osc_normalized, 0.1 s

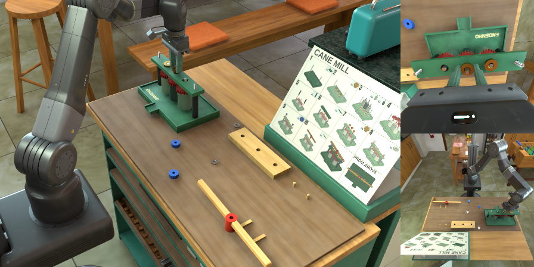R 611 270 176, 0 0 -100, 0 100 0, 31. Base. Camera -90 -961 1019, 43 65 -63, 84 -54 1

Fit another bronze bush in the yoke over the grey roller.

[0.002, -0.006, -0.016, 0.000, 0.000, 0.000, 1.00, 0.000, 0.000, 0.000]
